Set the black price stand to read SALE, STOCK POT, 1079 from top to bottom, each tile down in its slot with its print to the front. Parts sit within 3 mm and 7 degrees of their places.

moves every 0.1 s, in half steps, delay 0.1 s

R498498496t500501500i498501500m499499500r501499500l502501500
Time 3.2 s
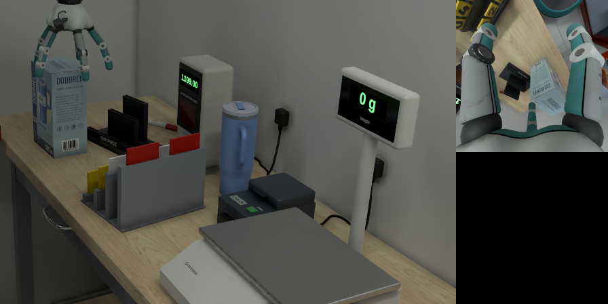C522 R414626686500600500447500585158t500410647i585472647m553573647r447573647l415472647e367507615

Rt500502500i499501500m497496501r503496501l501501500
Rt500522507i498501500m492488505r508488505l502501500
R501498497t500522506i497501500m492488504r508488504l503501500
Rt500522505m492488503r508488503
Rt500523503i497501500m491488503r509488503l503501500
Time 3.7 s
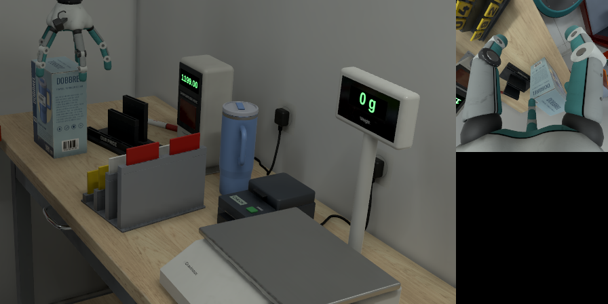C522 R414626686500600500447500585130t500432653i581474647m544561651r456561651l419474647e367507615

Rt500523501i496501500m491488502r509488502l504501500
Rt500523500i496501500m491488501r509488501l504501500
Rt500518498i495501500m491488500r509488500l505501500
Rt500514497i495501500m491488500r509488500l505501500
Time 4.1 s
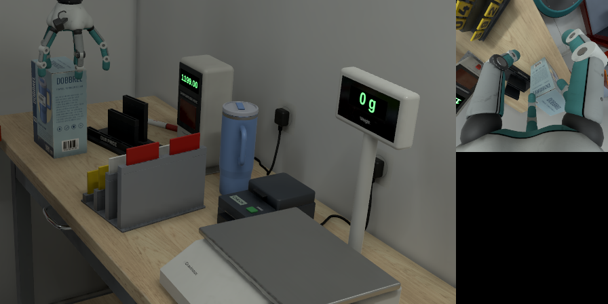C522 R414626686500600500447500585093t500456654i577475647m536548652r465548652l423475647e367507615

Rt500510497i495502500m491489499r509489499l505502500
Rt500509496i495502500m491489498r509489498l505502500
Rt500509496i495502500m492489498r508489498l505502500
Rt500507496i495502500m492489497r508489497l505502500
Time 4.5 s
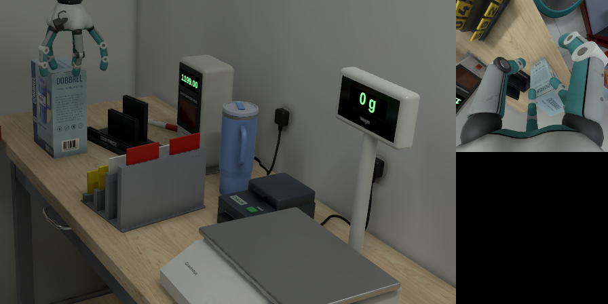C522 R414626686500600500447500585058t500471649i571477647m524534651r476534651l429477647e367507615

Ri496501500m492489497r508489497l504501500
Rm494491497r506491497
R499496494
Rm498497498r502497498
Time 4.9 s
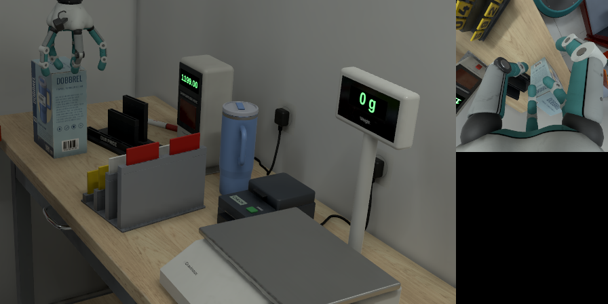C522 R414626686500600500447500585039t500476647i567478647m517524648r483524648l433478647e367507615

hold
hold
R505496511
R515492526500504500500
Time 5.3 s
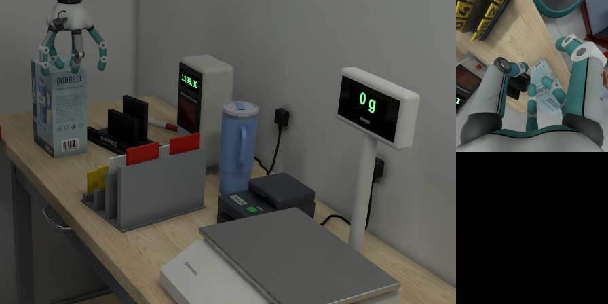C522 R415626686500600500447500585035t500476647i567478647m515521646r485521646l433478647e367507616

R526492545500512500500
R535492561503522501500
R542492575503534501500
R547492582503546501500
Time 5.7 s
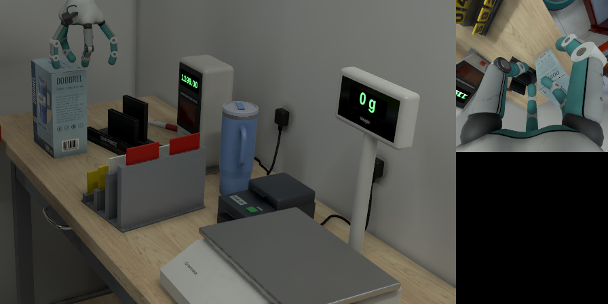C522 R422624699499600500461499592036t500476647i567478647m515521646r485521646l433478647e373511625

R549498585504552500500
R549502585504558500500
R547506586504560500500
R547512586504562498500
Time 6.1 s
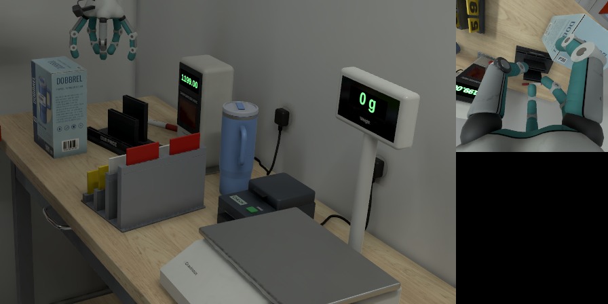C522 R431625716499600502496498600036t500476647i567478647m515521646r485521646l433478647e380517635

R546522582505562497500
R544532579505562497500
R539546572505560497500
R535560565505554497500
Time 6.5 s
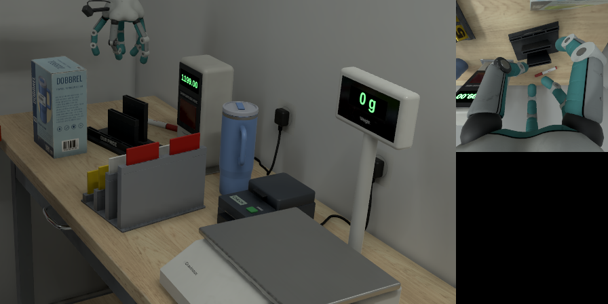C522 R441630734502600504540496591036t500476647i567478647m515521646r485521646l433478647e388530649

R527570547504544498500
R518574529504536498500
R509568514503524496500
R502556504503514496500
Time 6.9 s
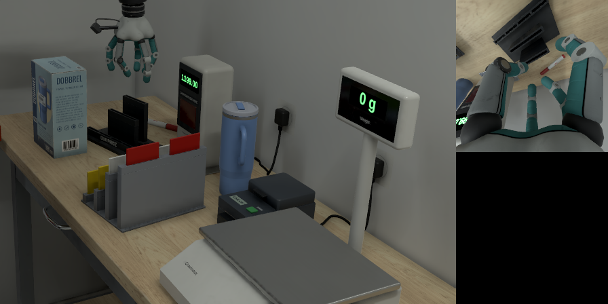C522 R446648744504600504568494573036t500476647i567478647m515521646r485521646l433478647e394547660

R500542500
R501534497
R501518497
hold
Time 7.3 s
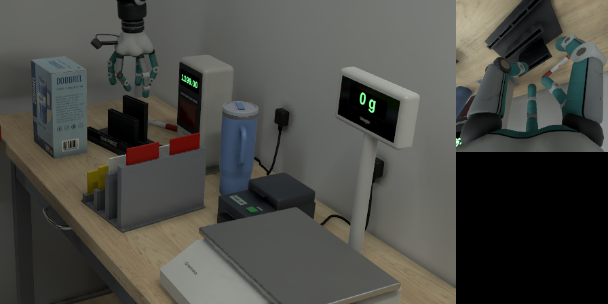C522 R446655745505600505569493572036t500476647i567478647m515521646r485521646l433478647e394550662

R498498496
hold
hold
R497508499
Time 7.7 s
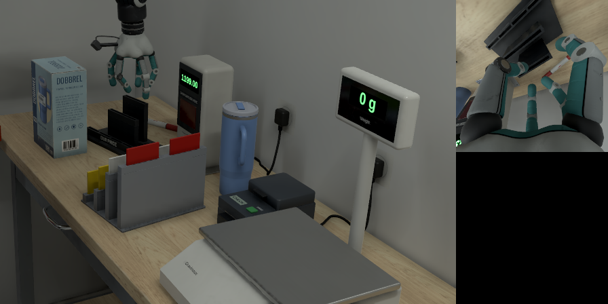C522 R446655745505600505569492572036t500476647i567478647m515521646r485521646l433478647e394550662

R498520501499500503500
R498528501
R499530498
R498528496
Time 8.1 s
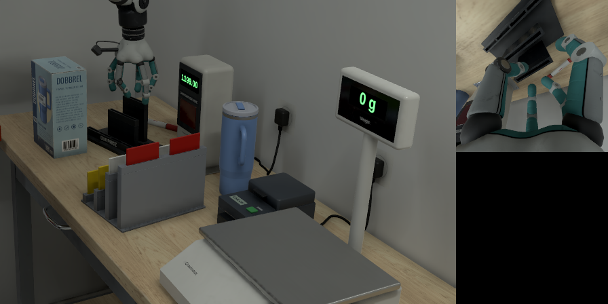C522 R446660746504600505569494572036t500476647i567478647m515521646r485521646l433478647e395553663

R498524496
R498522496
R498520496
R501510497
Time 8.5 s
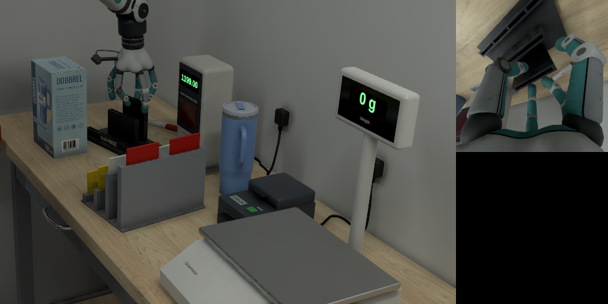C522 R446667745504600505569494572036t500476647i567478647m515521646r485521646l433478647e396557665

R501502497
hold
R498498496
Rt500508501m497495501r503495501
hold
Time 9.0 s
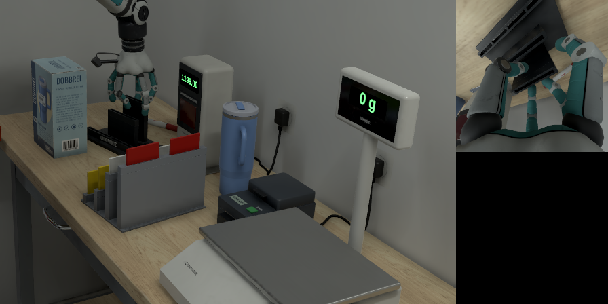C522 R446667746504600505569494572034t500477647i567478647m515521647r485521647l433478647e396557665

Rt500508501
Rt500508500m496495500r504495500
Rt500509499m496495500r504495500
hold
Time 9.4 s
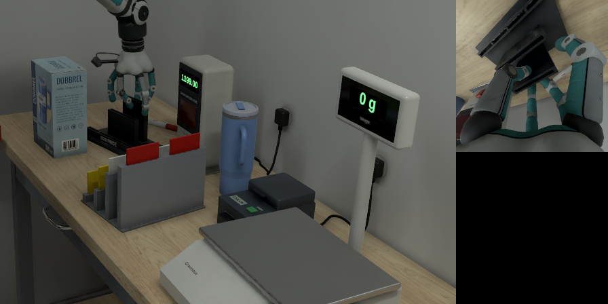C522 R446667746504600505569494572020t500486648i567478647m512516648r488516648l433478647e396557665

Rt500507498m496495500r504495500
Rt500510496
Rt500513494
Rt500516492m497493498r503493498
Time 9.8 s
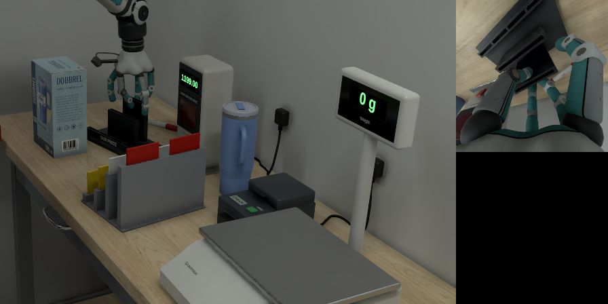C522 R446667745504600505569494572015t500490648i567478647m509515650r491515650l433478647e396557665

Rt500517490m497492498r503492498
Rt500518488
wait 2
R502494499
R502492499
R504490500502504499500
R508490503502506499500
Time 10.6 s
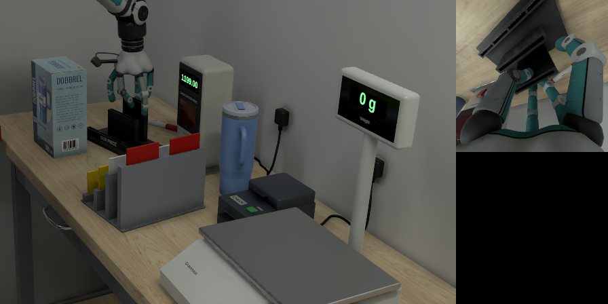C522 R446667745504600504569494572014t500491647i567478647m509515651r491515651l433478647e396557665

R517492508502510499500
R525492510502516499500
R530492512501518497500
R530492512501520497500
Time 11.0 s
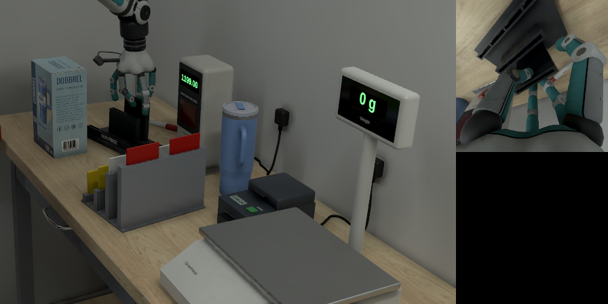C522 R448667747504600504574494567014t500490648i567478647m510514651r492515651l433478647e397559666

R529494511502518499500
R528494509502516499500
R520496510502514499500t500502499
R513496509502510499500t500503499m498492497
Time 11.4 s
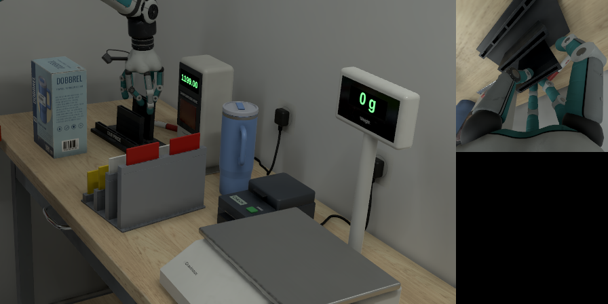C522 R453667749505600504582494557014t500491647i567478647m509515651r492516651l433478647e399565667

R509498505t500506497
R504502500t500513494m499495498r500494498
Rt500518490
Rt500521488m499495498
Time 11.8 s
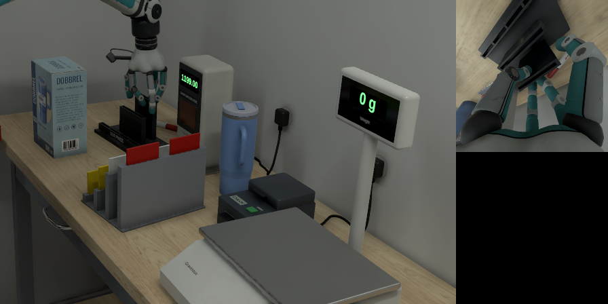C522 R455667750505600504585494553012t500486649i567478647m508511650r493512650l433478647e400568667

hold
hold
R504498500499502498500
R509494500499506498500
R513494498502510499500
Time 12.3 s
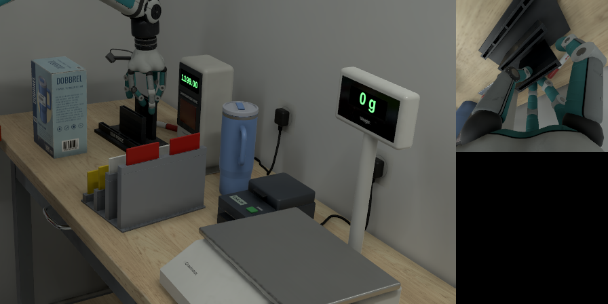C522 R455667750505600503585494552012t500487649i567478647m508512650r493513650l433478647e400569668

R517494499502512499500
R518496496502512499500
R518498496502512499500
R511498495501508497500
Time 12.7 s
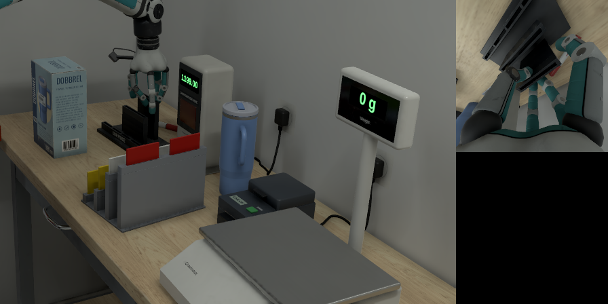C522 R457667750505600503589494546012t500488649i567478647m509512650r494514650l433478647e401570667

R508500494
hold
hold
Rt500492500m503505501r496504501
hold
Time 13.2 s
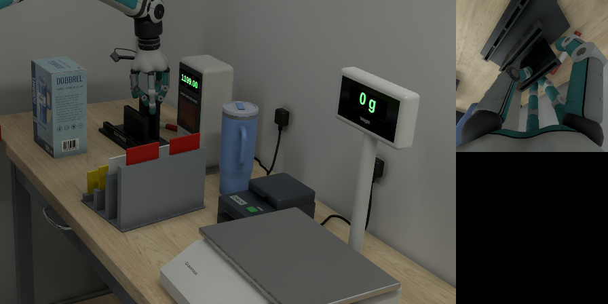C522 R457667750506600503590494544012t500488649i567478647m509512650r494514650l433478647e401570667

R506500495t500492499r495504500
Rt500492499m503505500r496505500
Rt500492499
Rm503505500r496504500
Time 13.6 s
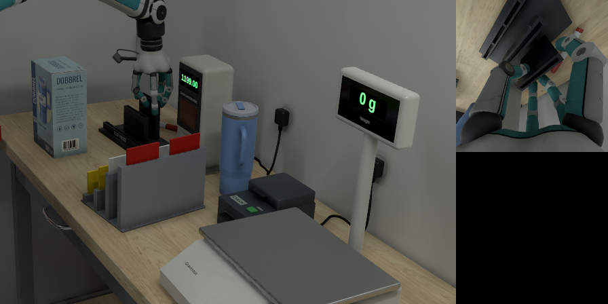C522 R458667750506600503590493543028t500478647i567478647m513517651r489519650l433478647e401570667

Rt500498500m503505500r495504500
Rt500501500m503505500r495504500
Rm503505499r496503499
hold
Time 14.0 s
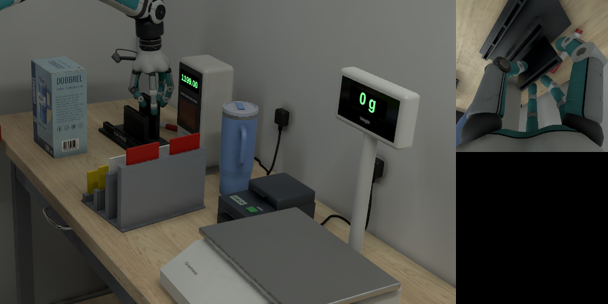C522 R458667750506600503590493543038t500474647i567478647m516522650r484523650l433478647e401570667

Rm501501499r500500499
Rm500499498r501498498
R498496496m499498498r501498498
R498484496m499498498r501498498
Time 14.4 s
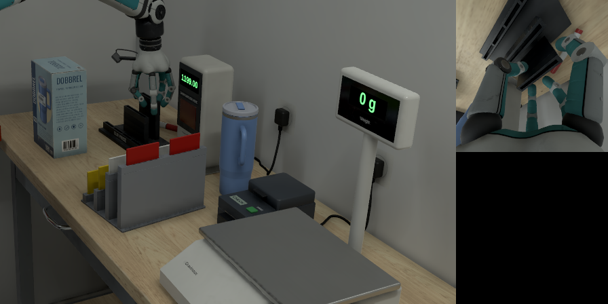C522 R458667750506600503590493543038t500475647i567478647m517523648r484522648l433478647e401570667

R498472496
R497464495m499499499
R495462489t500501499
R485468472500504500500
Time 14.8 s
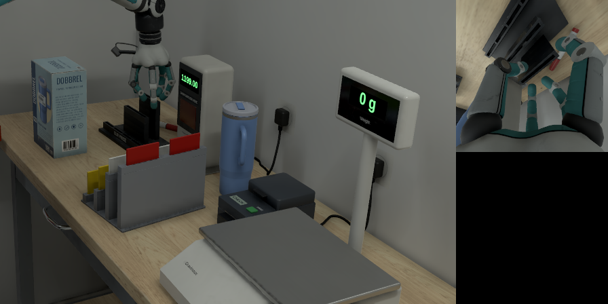C522 R458662750506600503590493543036t500475647i567478647m516522647r484521647l433478647e400567667

R477472451500510500500
R472476427500516500500
R473476409500524500500
R475478399500530500500
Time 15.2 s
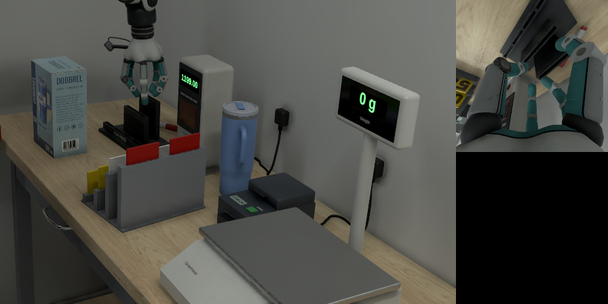C522 R452656735507600502594493532035t500476646i567478647m515521647r484521647l433478647e397547658

R477480396500534500500
R481484394500538500500
R484486395498542501500
R485486394498544501500
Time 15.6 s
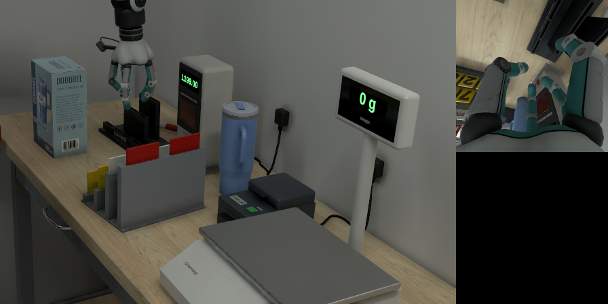C522 R449653716508600501599492509035t500476646i567478647m515521647r484521647l433478647e394534649

R487486393498544501500
R487488393500546500500
R488488395500546500500
R490490394498546501500
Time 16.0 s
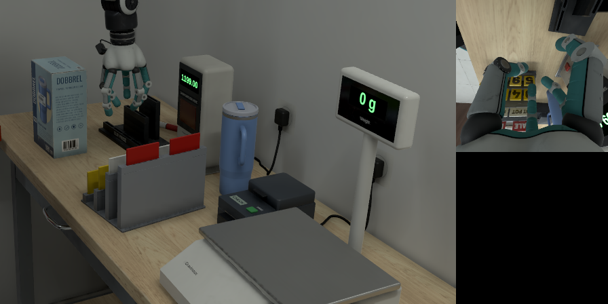C522 R446651691508600499596492472035t500476646i567478647m515521647r484521647l433478647e389521635

R492490393498546501500
R493492392498544501500
R493492392499540498500
R493494392497538499500
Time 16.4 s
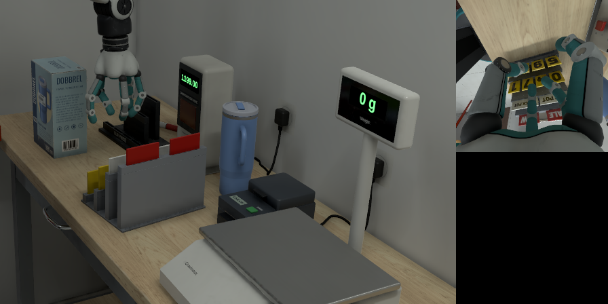C522 R444649669507600496582492443035t500476646i567478647m515521647r484521647l433478647e386515624

R494496394498536501500
R496500398498530501500
R497502404500524500500
R497506419499516498500
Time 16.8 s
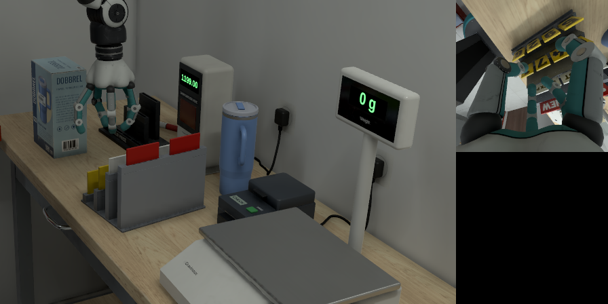C522 R444649648505600495566492426035t500476646i567478647m515521647r484521647l433478647e383511614

R497510437497510499500
R498516459
R499520474
R498514487500500500500
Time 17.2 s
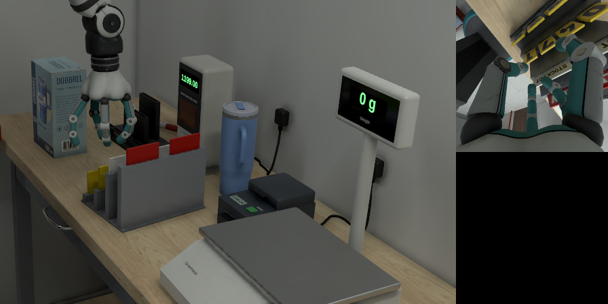C522 R443653638505600493563491423035t500476646i567478647m515521647r484521647l433478647e384511612

hold
hold
Rt500508500m497495500r503495500
hold
Rm497495500r503495500
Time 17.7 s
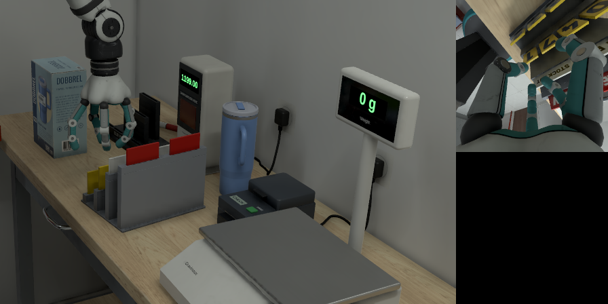C522 R443653638505600493563491423031t500479646i567478647m514520647r485520647l433478647e384511612

Rm496495500r504495500
hold
hold
Rr502498499
